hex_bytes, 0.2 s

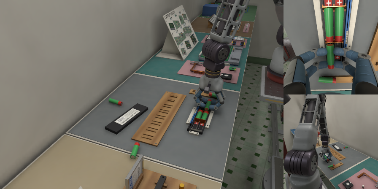R 280 561 902, 2 100 5, -91 0 41, 12, tips 19 -14 130, 18 14 130, -18 14 129, -18 -15 129. Base. Camera 583, 0 49 87, 100 0 0

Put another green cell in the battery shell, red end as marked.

8198018257FA83D801FFF800800800800800800800800800800800800800800800
